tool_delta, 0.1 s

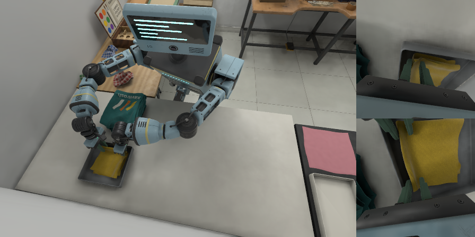R -449 902 362, 13 97 -19, -21 -16 -96, 21. L -335 907 338, -21 97 -12, -16 -15 -97, 20. Base. Camera 1741, -3 86 52, 100 3 0

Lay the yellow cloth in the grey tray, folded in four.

R500501500500500500500 L500501499500500500500 B500500500
